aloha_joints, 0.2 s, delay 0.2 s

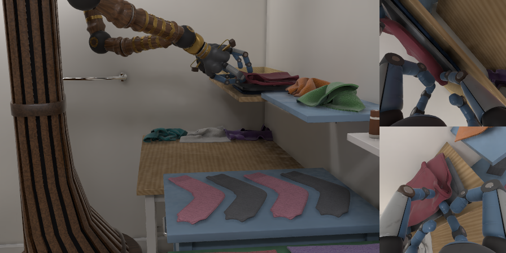R joints 96 54 -126 109 -5 -33 -113, 661 -404 1127, 82 3 -57, -57 10 -82, 20, tips 0 -39 177, 34 0 132, 0 1 173, -34 0 133. L joints -49 10 9 89 -22 -46 32, 697 -202 1129, 77 -31 -56, -56 10 -82, 27, tips 0 4 175, 34 0 132, 0 -42 179, -34 0 132. Torso joints 726. Camera 46 -1943 1282, 25 95 -20, 97 -26 -1
[-0.857, 0.170, 0.156, 1.551, -0.390, -0.798, 0.564, 0.14, 0.000, 0.004, 0.175, 0.034, 0.000, 0.132, 0.000, -0.042, 0.179, -0.034, 0.000, 0.132, 1.677, 0.947, -2.193, 1.911, -0.085, -0.576, -1.967, 0.10, 0.000, -0.039, 0.177, 0.034, 0.000, 0.132, 0.000, 0.001, 0.173, -0.034, 0.000, 0.133, 0.726]

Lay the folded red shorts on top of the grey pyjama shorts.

[-0.883, 0.111, 0.137, 1.631, -0.417, -0.835, 0.609, 0.14, 0.000, 0.005, 0.175, 0.034, 0.000, 0.132, 0.000, -0.042, 0.179, -0.033, 0.000, 0.133, 1.751, 0.958, -2.254, 1.976, -0.126, -0.588, -1.957, 0.10, 0.000, -0.039, 0.177, 0.034, 0.000, 0.132, 0.000, 0.000, 0.172, -0.034, 0.000, 0.133, 0.726]
